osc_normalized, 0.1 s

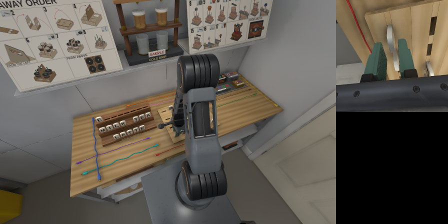R 375 -75 80, 1 0 -100, 100 2 1, 21. Base. Camera 10 138 804, 57 -24 -79, -38 -92 0

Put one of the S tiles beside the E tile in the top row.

[-0.005, -0.006, -0.070, 0.000, 0.000, 0.000, 0.55, 0.000, 0.000, 0.000]
